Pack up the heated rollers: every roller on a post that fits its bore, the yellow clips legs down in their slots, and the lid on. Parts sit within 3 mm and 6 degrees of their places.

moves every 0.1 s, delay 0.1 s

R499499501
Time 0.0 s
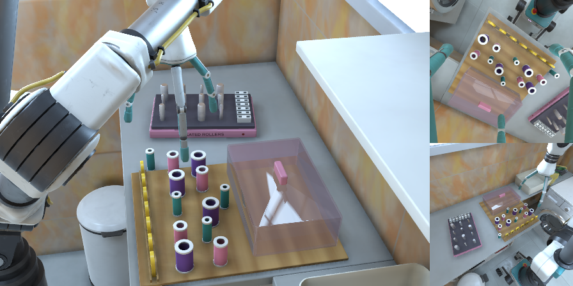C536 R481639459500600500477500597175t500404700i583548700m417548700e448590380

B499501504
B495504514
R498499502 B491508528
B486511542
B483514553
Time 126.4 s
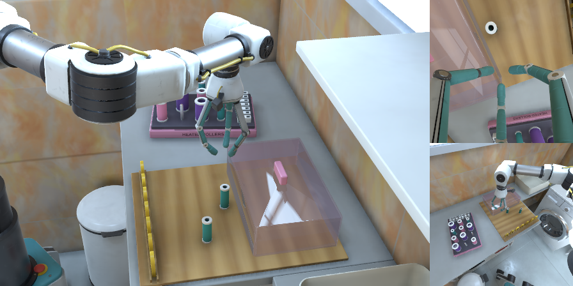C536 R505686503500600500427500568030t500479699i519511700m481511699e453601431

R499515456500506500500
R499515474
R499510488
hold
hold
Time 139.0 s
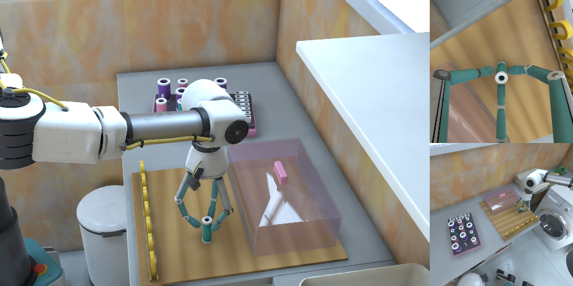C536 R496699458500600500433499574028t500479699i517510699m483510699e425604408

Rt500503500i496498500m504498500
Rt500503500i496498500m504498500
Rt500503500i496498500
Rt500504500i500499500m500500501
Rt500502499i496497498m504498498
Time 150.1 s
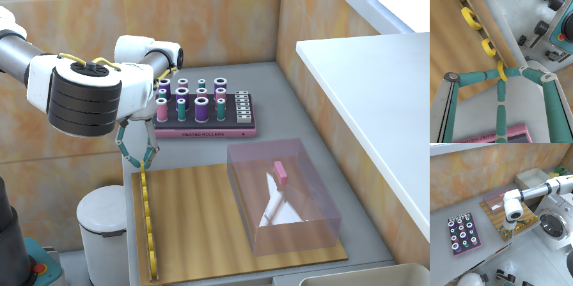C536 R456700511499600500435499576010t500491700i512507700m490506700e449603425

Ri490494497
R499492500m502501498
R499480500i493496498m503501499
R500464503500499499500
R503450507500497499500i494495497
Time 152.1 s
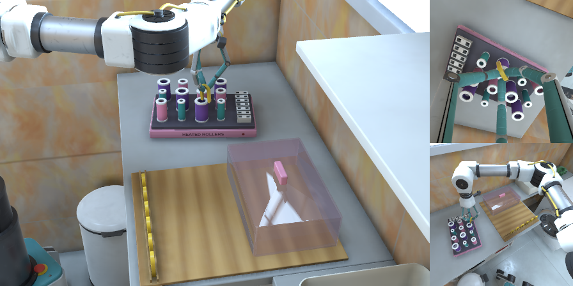C536 R495674564498600510400498500008t500491699i511506700m491506699e473600469

R537492553504475496500
R536492552504475496500
R536492552504476496500
R535497550504477495500
R532504547503478495500
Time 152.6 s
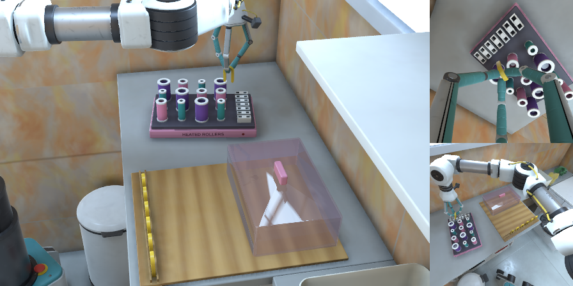C536 R511671587498599514406503466008t500491699i511506700m491506699e476599492

R525516537503483496500
R515527523502489497500
R506534510
R501533502
R499526500
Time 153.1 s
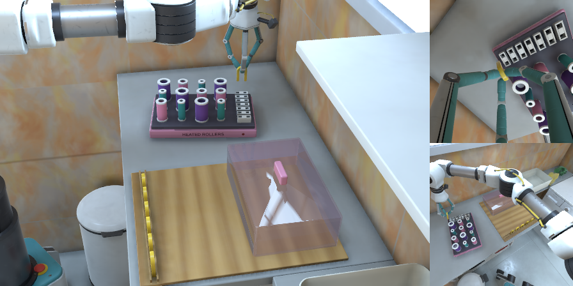C536 R519680599499599516414507449008t500491699i511506700m491506699e475604509

hold
R498506500
hold
hold
hold
R499501498499500501500
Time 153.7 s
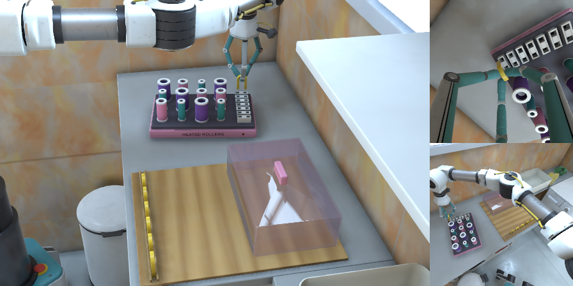C536 R519686599499599517414508449008t500491699i511506700m491506699e475607509

R499503497499499503500i492495496
R499504497
R499503498
R499502499
R498501498
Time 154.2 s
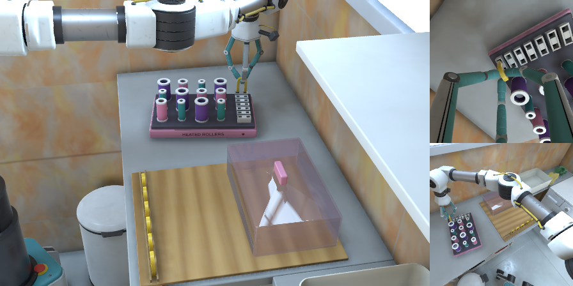C536 R519687598496599516415505448008t500492699i511506700m491506699e475608510

R498501498
hold
R498500498499500500500
R498500499498500500500
R498500501497500500500
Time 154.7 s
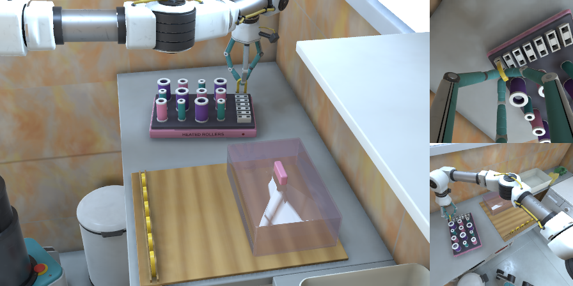C536 R519688597496599516415505448008t500492699i511506700m491506699e475609509

R498500503495500500500
R498501505493500500500
R498502507491500499500
R498503508489500499500
R499503509488500499500
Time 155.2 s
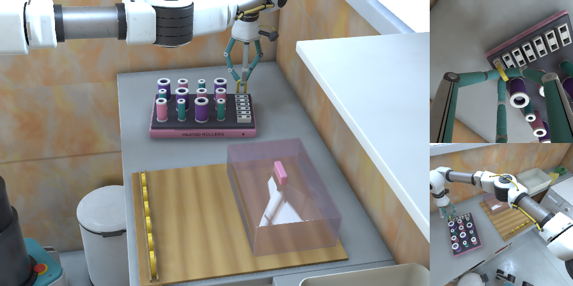C536 R519689598496600509415501448008t500492699i511506700m491506699e473608517

R498505508489500499500
R498506507490500499500
hold
hold
R498499500
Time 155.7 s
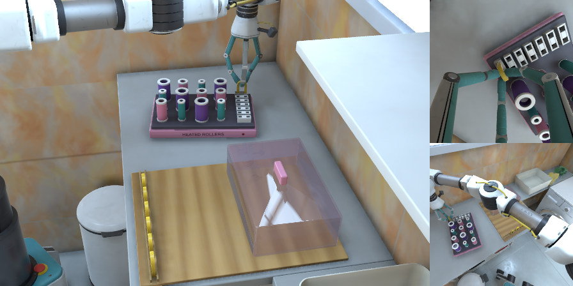C536 R519692600497600494415494448008t500492699i511506700m491506699e467609533

hold
hold
hold
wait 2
R497499499
hold
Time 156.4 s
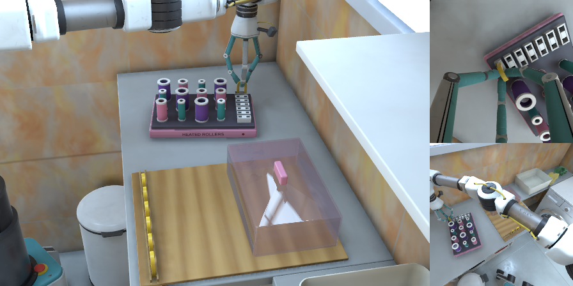C536 R519692600497600493415494448008t500492699i511507700m491506699e467609534

hold
hold
Rt500501500i494496498
Ri498499500m501500500
Rt500499500i501500500m499500500
Rt500499500i501501500m499501500
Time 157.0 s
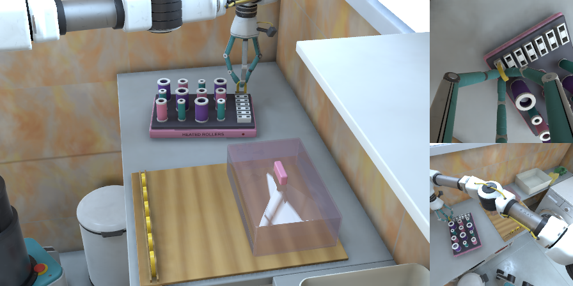C536 R519692600497600493415494448009t500491699i511507700m491506699e467609534

Rt500498500i501501499m498502500
Rt500497500i502501500m497502500
Rt500493500i504502500m495503500
Rt500493500
Ri502501500
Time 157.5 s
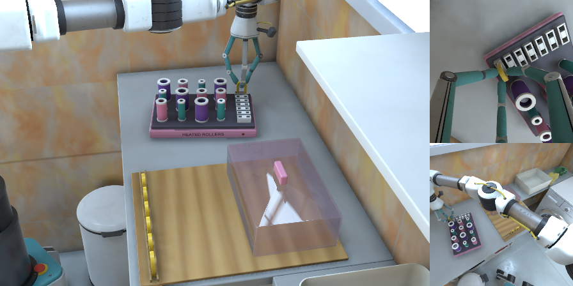C536 R519692600497600493415494448019t500486699i515509700m487508699e467609534

Rm498500501
R497496499
R497485498t500499500
R495474494500502500500
R488469482500507500500
R479472467500512499500
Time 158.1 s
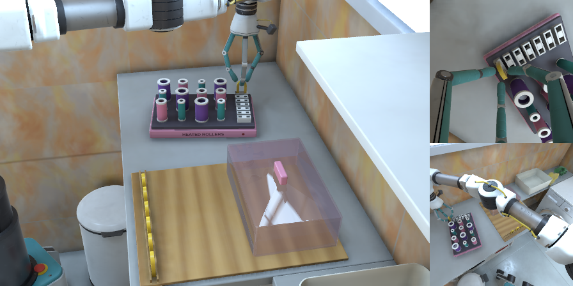C536 R519689600497600493415494448024t500482699i516510700m484509700e468607532

R471481454500518499500e520484427
R465491444500521499500
R462499440501523499500
R460504438500524499500
R460505438500524499500
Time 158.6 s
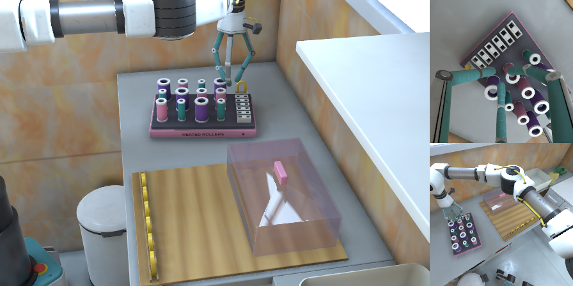C536 R509682582498600495405497470024t500482699i516510700m484509700e476601504

R460504439500525499500
R461504439501525500500
R461504439501525500500
R461504439500524500500
R461504439500524499500
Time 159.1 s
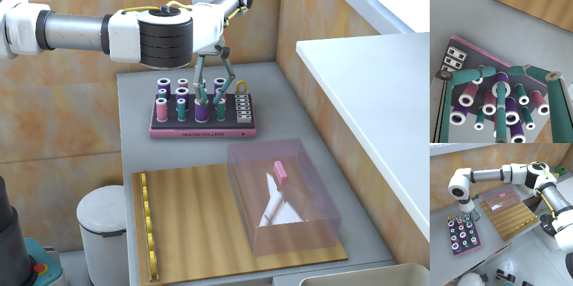C536 R494685557499600497400499504024t500482699i516510700m484509700e474601473

R461505439500524500500
R461505439500524500500
R461505439500524500500
R461504439500524499500
R462504439501524499500
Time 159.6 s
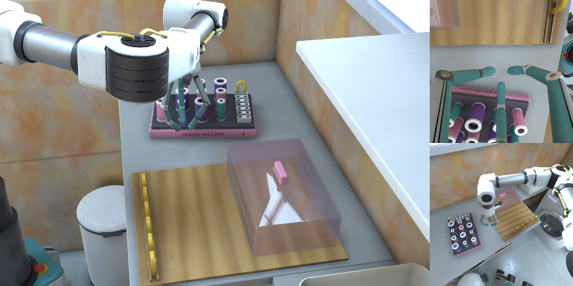C536 R478687532499600498407500538024t500482699i516510700m484509700e464603446

R461504439501524500500
R462504440501524500500
R463505442500523500500
R469508453500519500500
R477512466500514500500
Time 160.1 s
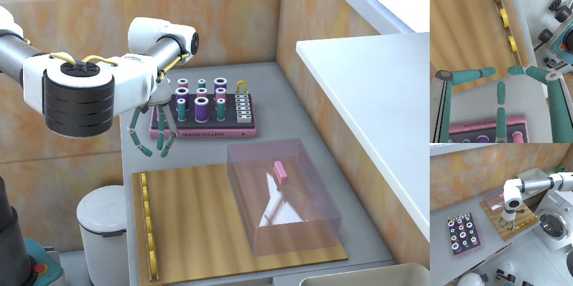C536 R464689507500600500425500567024t500482699i516510700m484509700e445602422

R486511480500508500500e476509481
hold
hold
hold
hold
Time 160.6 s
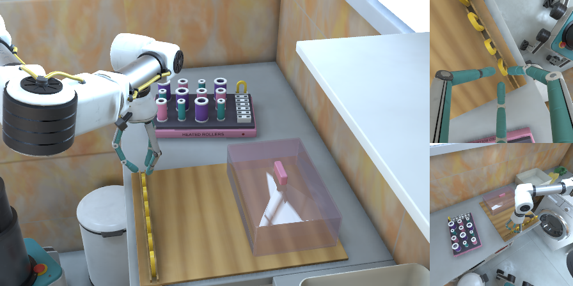C536 R458693498500600500434500576024t500482699i516510700m484509700e435603414

hold
R500506502500501500500
R501513503
R500518503
R500517502
